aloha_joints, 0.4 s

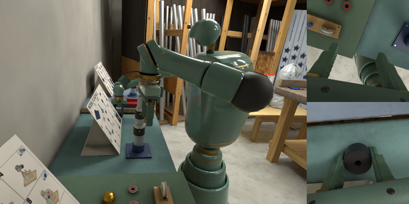R joints 76 41 -87 62 -124 84 75, 573 -347 17, -1 0 -100, -97 -23 1, 39. L joints 129 74 -104 119 147 -123 98, 401 355 320, 0 0 -100, 19 -98 0, 63. Torso joints 286. Base. Camera 433 919 575, -8 -94 -33, -100 6 7
[2.258, 1.296, -1.814, 2.072, 2.566, -2.150, 1.718, 0.57, 1.331, 0.715, -1.527, 1.090, -2.168, 1.471, 1.315, 0.35, 0.286, 0.000, 0.000, 0.000]

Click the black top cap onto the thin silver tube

[2.258, 1.296, -1.814, 2.072, 2.565, -2.150, 1.717, 0.57, 1.439, 0.781, -1.544, 1.291, -2.202, 1.605, 1.391, 0.27, 0.286, 0.000, 0.000, 0.000]
